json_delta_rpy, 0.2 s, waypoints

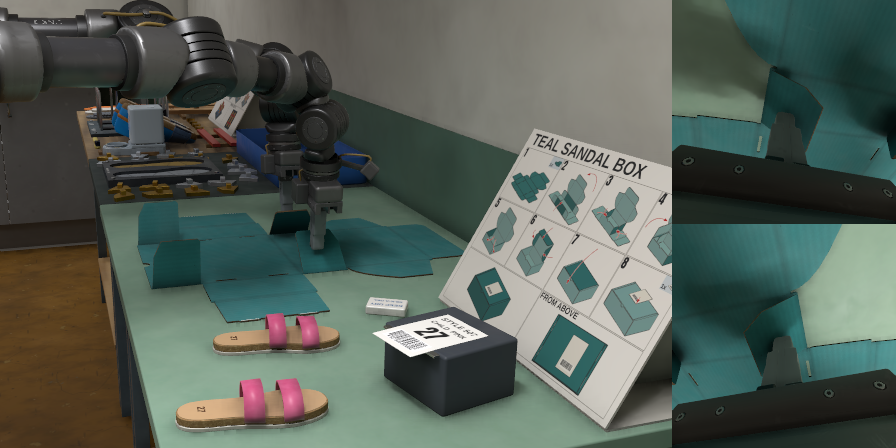R 670 -36 50, 1 13 -99, -10 -99 -13, 0. L 689 161 51, -2 -13 -99, -10 -99 14, 0. Base. Camera 151 -1279 463, 39 88 -27, 91 -40 1

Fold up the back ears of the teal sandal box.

{"right": {"position": {"x": 1.6, "y": 11.7, "z": -19.6}, "rotation": {"roll": -0.9, "pitch": 0.1, "yaw": 0.1}}, "left": {"position": {"x": -1.1, "y": -11.8, "z": -19.7}, "rotation": {"roll": 0.8, "pitch": -0.1, "yaw": 0.0}}, "base": {"forward": -0.1, "left": 0.0, "turn_left": 0.0}}
